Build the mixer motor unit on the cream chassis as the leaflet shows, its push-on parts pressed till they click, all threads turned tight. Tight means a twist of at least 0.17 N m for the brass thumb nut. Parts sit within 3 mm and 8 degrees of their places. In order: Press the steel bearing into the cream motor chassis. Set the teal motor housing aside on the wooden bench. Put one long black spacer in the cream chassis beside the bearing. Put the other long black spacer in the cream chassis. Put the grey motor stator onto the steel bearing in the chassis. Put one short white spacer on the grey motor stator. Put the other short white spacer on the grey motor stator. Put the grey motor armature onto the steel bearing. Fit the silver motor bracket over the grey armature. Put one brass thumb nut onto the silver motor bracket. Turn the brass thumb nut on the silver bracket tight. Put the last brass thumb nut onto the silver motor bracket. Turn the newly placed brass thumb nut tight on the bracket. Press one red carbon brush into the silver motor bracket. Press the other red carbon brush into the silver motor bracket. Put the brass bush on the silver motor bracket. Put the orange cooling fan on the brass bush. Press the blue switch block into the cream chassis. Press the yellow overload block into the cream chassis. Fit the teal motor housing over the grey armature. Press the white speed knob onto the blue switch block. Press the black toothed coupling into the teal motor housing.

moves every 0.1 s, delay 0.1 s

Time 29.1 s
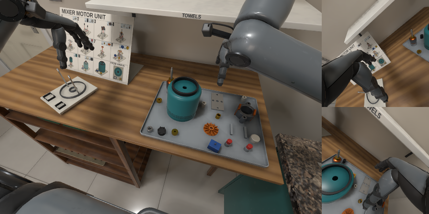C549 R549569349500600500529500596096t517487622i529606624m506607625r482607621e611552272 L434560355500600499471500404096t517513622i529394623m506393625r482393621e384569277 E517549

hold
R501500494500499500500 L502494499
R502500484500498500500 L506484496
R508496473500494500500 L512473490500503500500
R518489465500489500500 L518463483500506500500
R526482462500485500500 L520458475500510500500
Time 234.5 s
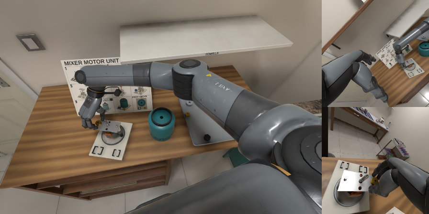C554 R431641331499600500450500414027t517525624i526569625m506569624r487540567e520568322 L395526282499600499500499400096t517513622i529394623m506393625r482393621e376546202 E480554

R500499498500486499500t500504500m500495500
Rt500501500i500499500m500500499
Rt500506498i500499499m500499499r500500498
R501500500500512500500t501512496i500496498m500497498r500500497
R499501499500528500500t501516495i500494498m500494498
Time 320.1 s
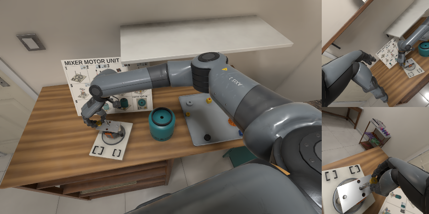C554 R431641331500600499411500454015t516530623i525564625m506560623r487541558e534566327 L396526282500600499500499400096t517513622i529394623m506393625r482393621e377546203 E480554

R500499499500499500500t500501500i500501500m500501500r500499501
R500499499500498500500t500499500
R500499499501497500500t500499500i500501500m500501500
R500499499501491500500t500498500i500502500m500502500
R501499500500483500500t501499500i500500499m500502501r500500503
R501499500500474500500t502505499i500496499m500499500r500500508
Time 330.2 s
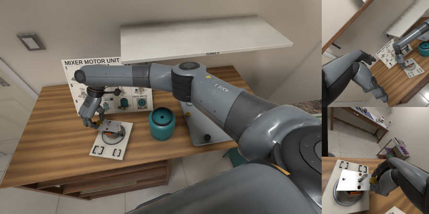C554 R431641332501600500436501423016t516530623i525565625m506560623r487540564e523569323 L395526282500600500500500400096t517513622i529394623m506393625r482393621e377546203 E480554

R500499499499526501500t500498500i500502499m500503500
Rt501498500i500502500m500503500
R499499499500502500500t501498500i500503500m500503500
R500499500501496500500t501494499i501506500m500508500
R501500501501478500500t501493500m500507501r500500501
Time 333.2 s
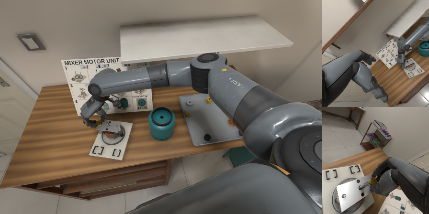C554 R430641331500600500415500447020t514528624i525567625m506562623r487541558e531567326 L395526282500600499500499400096t517513622i529394623m506393625r482393621e377546203 E480554

R500500500500470500500t502492500m500509501r500500505
R500501501500466500500t502506500i499495500m500497501r500500508
R499501501500463500500t501507500m500496501
R499501500500467500500i499489500r500500504
R500500499500481500500t501501500i500498500
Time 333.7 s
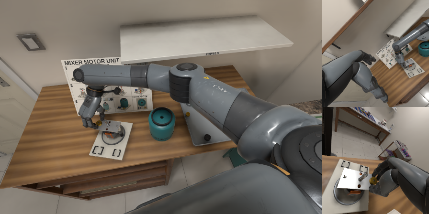C554 R431641332500600500453499412021t516528624i525567625m506565625r487541565e515569319 L396526282500600499500499400096t517513622i529394623m506393625r482393621e377546203 E480554

Rt501508497i500496498m500497498r500500499
Rt502518494i499493497m500493496r500500497
Rt502525491i499489496m500490495
Rt502522492i499488496m500492497r500500497
Rt503520493i499487496r500500497
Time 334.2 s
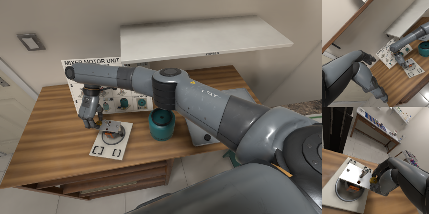C554 R430641332500600499469499405015t516532623i525566625m506562623r487541564e508568314 L395526282500600499500499400096t517513622i529394623m506393625r482393621e377546203 E480554

hold
R501499498r500500497
R502499497r500500497
Rt503519494i499489497m500494498
Rt504521493i499488497r500501497
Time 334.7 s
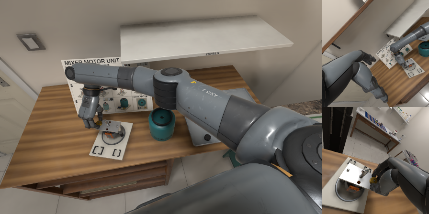C554 R431641331500600500468500405015t516531623i525565624m506561623r487541560e509569315 L396526282500600499500499400096t517513622i529394623m506393625r482393621e377546203 E480554

hold
hold
Rm500494497r500501499
hold
hold
R503500497
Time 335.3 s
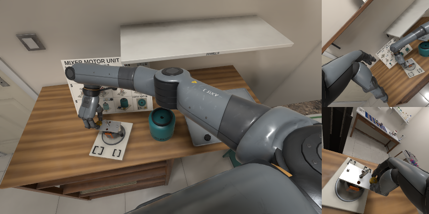C554 R431641331500600500468499405015t516531623i525565625m506560623r486542557e509569315 L396526282500600499500499400096t517513622i529394623m506393625r482393621e377546203 E480554

R504500496e505496505
Re504497503
hold
hold
hold
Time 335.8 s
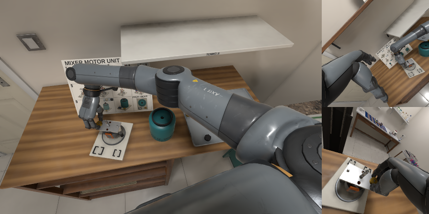C554 R431642331499600500468500405015t515531623i525565625m506560623r486542557e510568316 L396527282500600499500499400096t517513622i529394623m506393625r482393621e377546202 E480554

Rt506529488i499486495m500491496
Rt508540480i498480492m500485493
R503500497500502499500t508541479i498479492
R503500497500509499500t508542478i498478491m500484492
R503500497500515500500
R504500497500518500500
R503500497500519500500
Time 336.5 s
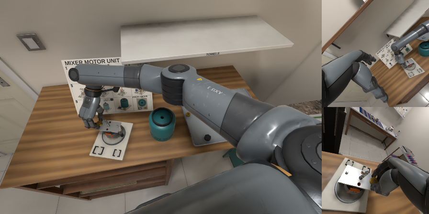C554 R431642331500600500457500410013t513532623i525564624m506560623r486542557e515569319 L396527282500600499500499400096t517513622i529394623m506393625r482393621e377546203 E480554

R503500497500519500500
R503500497500519500500t514541478m500483491e524498511
R503501497499519500500
R502500497499519500500
R503500497500519500500
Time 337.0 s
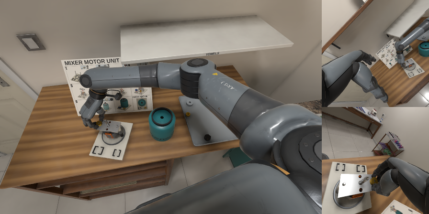C554 R431641331500600500429500430013t511532622i525563624m506560623r486542557e528569325 L396527282500600499500499400096t517513622i529394623m506393625r482393621e377546203 E480554

R503501497500519500500
R502501497500520500500t515541478e516491506
R502500496500517500500
R502500496499510500500
hold
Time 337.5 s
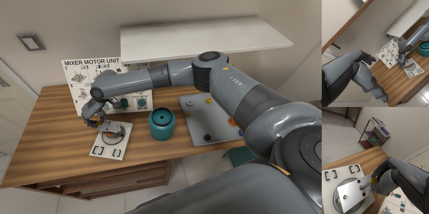C554 R431641331500600501410500457013t513532623i525564624m506560623r486542557e535565328 L396527282500600499500499400096t517513622i529394623m506393625r482393621e377546203 E480554

hold
hold
R501499498500500500500
hold
R501499498t514541478i498477491m500483492
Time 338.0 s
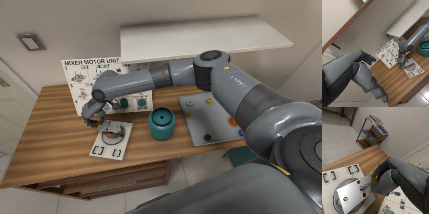C554 R431641331500600500409500459013t514532623i525564624m506560623r486542557e536565328 L396527282500600499500499400096t517513622i529394623m506393625r482393621e377546203 E480554

hold
Rt511533485i498482493m500488494
R502500496500499500500t502512497i499493498m500496498
R502500494500497500500t498500500i500500499m500501500
Rt498499500i500501500m500502500
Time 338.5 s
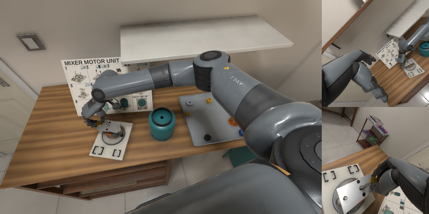C554 R431641331499600501409500458015t515531623i525565625m506560623r486542557e536565328 L396527282500600499500499400096t517513622i529394623m506393625r482393621e377546202 E480554

Rt500499500i500502500m500502500
R502499496t501499499i500502500m500502499
Rt501494499i500505500m500505500r500499502
R501498497t503490499i501508500m500511500r500499505
Rt503490500i501505500m500512501r500498506
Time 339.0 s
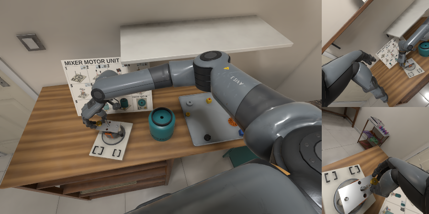C554 R431641330500600500410500457025t514526623i526569625m506566623r487542558e536566328 L396527282500600499500499400096t517513622i529394623m506393625r482393621e377546203 E480554

Rt502495501i500502500m500507501r500499506
Rt501500501m500501501r500499505
R500500501m500498500
Rm500498500r500500502
Rr500500501
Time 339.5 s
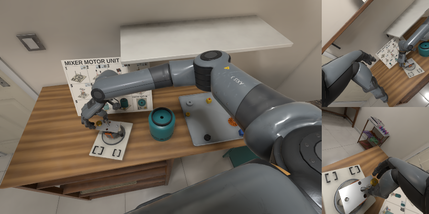C554 R431641331500600500410500457036t517520623i526573625m506574624r487540566e536565328 L396527282500600499500499400096t517513622i529394623m506393625r482393621e377546203 E480554

R500500499r500500501
R500500498499498500500
R500501499499488500500
R500500500500475500500
R499500500500467500500
R499500500500464500500t500502500i500498500m500498500
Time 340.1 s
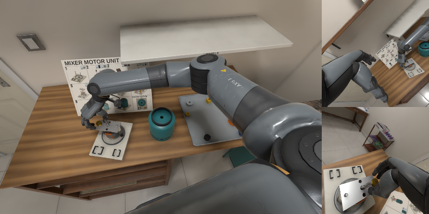C554 R431641330500600500419500441036t517521624i526573625m506573624r487540567e532568327 L395526282500600500500500400096t517513622i529394623m506393625r482393621e376546203 E480554

R499500500500462500500t500508500i499492500m500492500
R499501500500463500500t500512500i499488500m500488500
R500501499500476500500t500503500i500499500m500499500
Rt501509498i500498499m500498499r500500498
Rt501517495i500496498m500497497r500500497
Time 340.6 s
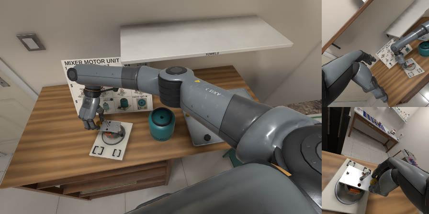C554 R431641330500600499467499405021t517526624i525564625m506564625r487540567e511569316 L396527282500600499500499400096t517513622i529394623m506393625r482393621e377546203 E480554

Rt502523492i499491497m500492496
Rt502521493r500500497
Rt503521493i499493498m500491497r500500497
hold
R498499497r500500497
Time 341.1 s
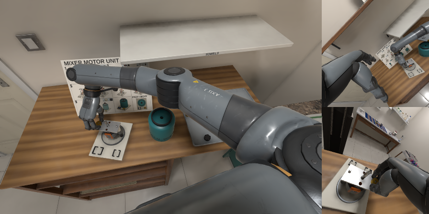C554 R432642330500600499468499405016t517530623i525562623m506564623r487540562e510569315 L395527282500600499500499400096t517513622i529394623m506393625r482393621e376546202 E480554

R497499498
Rr500500497
hold
hold
Rt503526490i499492497m500490496r500501499
Rt505538482i499485495m500484493
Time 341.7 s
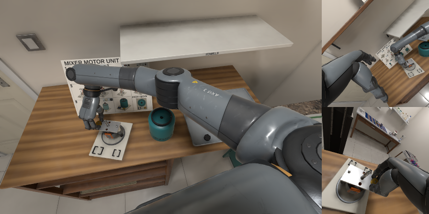C554 R431642330500600499469499405016t517530623i525561623m506563623r487540558e509569315 L395526282500600499500499400096t517513622i529394623m506393625r482393621e376546203 E480554

R497499498501501500500t505540480i499484494m500483492
R497500497501508500500t505541480i499483494m500482492r500501499e510497509
R497500497500515500500i499483493
R497500498500519500500t506541479r500501499
R497500498500520501500r500501499
R497500498500520501500
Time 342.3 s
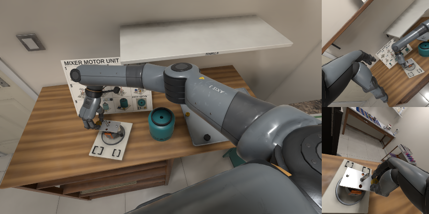C554 R431641331501600499453500412014t514530623i525560623m506563623r487542557e516568320 L395526282500600499500499400096t517513622i529394623m506393625r482393621e376546203 E480554

R496501498500520500500
R496501499501520500500t510541479i499486494m500480490
R496500500501520501500
R496500500500520501500
R496500500500520501500
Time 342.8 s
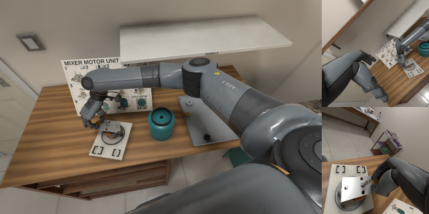C554 R431641330500600500425500433013t514530623i524557622m506564624r486543556e528568326 L395526282500600500500500400096t517513622i529394623m506393625r482393621e376546203 E480554

R497500501500520500500t511541479i499488495e513490506
R497500501500519501500
R497500501500512501500
hold
hold
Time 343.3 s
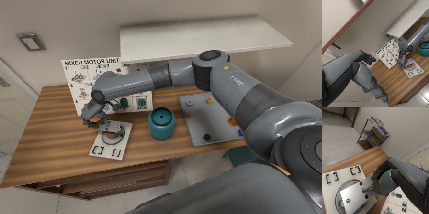C554 R431642330500600500409500458013t515531623i524556622m506564624r486543556e535565328 L395526282500600500500500400096t517513622i529394623m506393625r482393621e376546203 E480554

Rt504536481i499492496m500478489
Rt499526485i499485494m500482492
R503499505500502500500i498482493m500485493
R505496504t501519488i498480492 L504499502
R506494504t503518489i498478491m500488494
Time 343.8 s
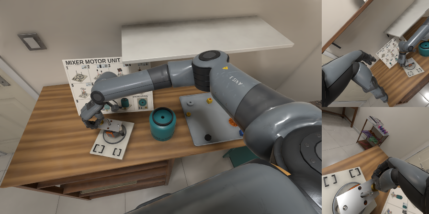C554 R431642329500600499409500459000t520554615i525560624m506552620r486543556e536565328 L396527282500600500500500400096t517513622i529394623m506393625r482393621e378546203 E480554

R505494503t503519489m500487493
R503496502i498478491
Rt503518489i498479491
R501500500500500500500t503519488i498478491
Rt503520487i498478490
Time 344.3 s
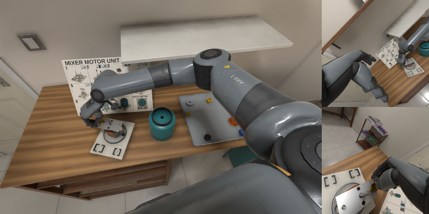C554 R431640330500600499409500460000t519554617i525559624m506550621r486543556e536564329 L396527283500600500500500400096t517513622i529394623m506393625r482393621e377546203 E480554

Rt503519486i498479491
Rm500490494
Rt503518485
R501499500t502516487i498481492m500491495r500501500
R502499499t497481506i500503502m500508505r500499503
R504498497500499501500t497480506i500504502m500511505r500498508
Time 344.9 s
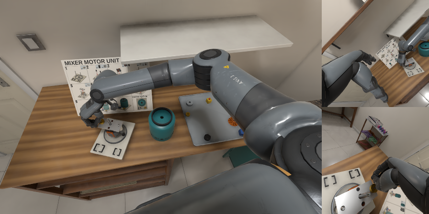C554 R430640330500600499409500459000t519553616i525558624m506548620r486543556e535564328 L396527283500600500500500400096t517513622i529394623m506393625r482393621e377546203 E480554

R504497496t497474505i501510502m500517504
R502496498500500500500t498475503i501513501m500518502
R501496501t499474503i501513500m500515501r500499504
R500495500t500484501i501508499m500509500
Rt500496501i500503499
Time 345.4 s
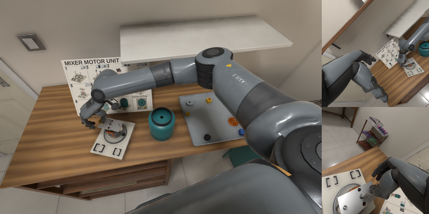C554 R431638329500600500409499459031t516522622i526571626m506569625r487541564e536563329 L396526283500600500500500400096t517513622i529394623m506393625r482393621e376546203 E480554

Rt500502500r500500501
Rt500504501
Ri500499500
hold
R500500501t501501500i500499499
R500496501t501501500
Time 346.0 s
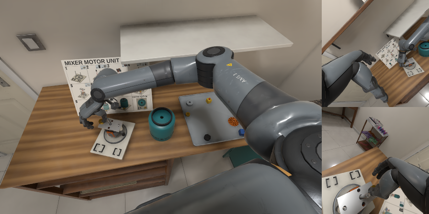C554 R431637329500600499409499459037t516519623i526574626m506572625r487540567e537563329 L396526283500600500500500400096t517513622i529394623m506393625r482393621e377546203 E480554

R500488500
R501479500
R502471499
R503470500500498500500
R504479504500495500500
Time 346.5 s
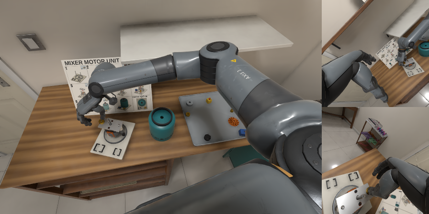C554 R432629329500600499409499459036t517520623i526573625m506572625r487540567e539559330 L396526283500600499500499400096t517513622i529394623m506393625r482393621e377546203 E480554

R505490508500494500500e499495501
R504498511500495500500
R502506511500497500500
R500519506
R499527502500499500500
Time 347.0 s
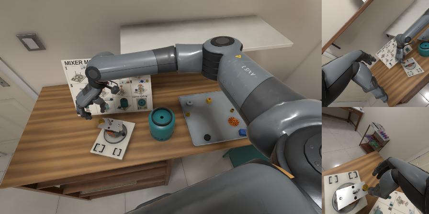C554 R433624333499600500413499451036t517520623i526573625m506572625r487540567e539558330 L396526283500600499500499400096t517513622i529394623m506393625r482393621e377546203 E480554

R499525500
R500517500
R500508500
hold
hold
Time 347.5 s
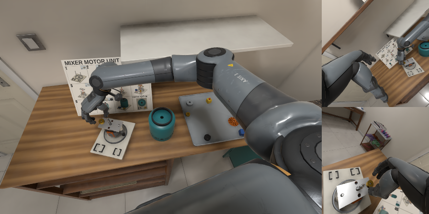C554 R433635334499600500413499451036t517520623i526573625m506572625r487540567e537564329 L396526283500600500500500400096t517513622i529394623m506393625r482393621e377546203 E480554

hold
hold
R501507499500500499500
R501513499
R501515499
R500512500e498504498
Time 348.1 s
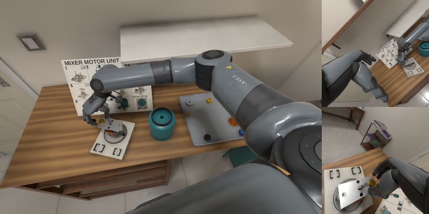C554 R433638333500600500413500451036t517520623i526573625m506572625r487540567e536565328 L396526283500600500500500400096t517513622i529394623m506393625r482393621e377546203 E480554

R500507499e498501499
R500502500e499499500
hold
hold
R500499501500486500500
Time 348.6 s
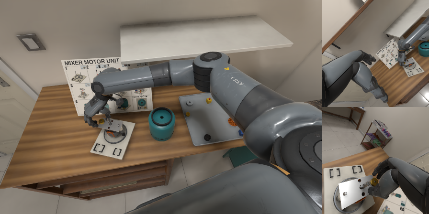C554 R433641333500600500413500451036t517520623i526573625m506572625r487540567e535566328 L396527283500600500500500400096t517513622i529394623m506393625r482393621e377546203 E480554

R500499501500471500500
R499499499499463500500
R499499499500461500500t500502500i500498500m500497500
R499500500500463500500t500507500i499492500m500492500
R499501501500467500500t500511500i499488500m500489500
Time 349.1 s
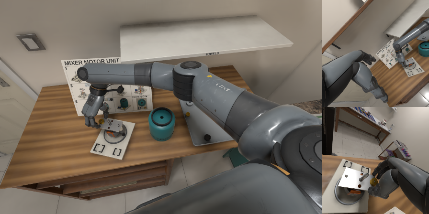C554 R433641333500600500453499412034t517521623i526572625m506571625r487540567e521569322 L396527283500600499500499400096t517513622i529394623m506393625r482393621e377546203 E480554

R500500499500477500500t500510500m500495500
R501500498501489499500t500503500m500495500
Rt500503499i500498499m500498499
Rt501512496i500495498m500494497r500500498
Rt502521493i499491497m500492496r500500497
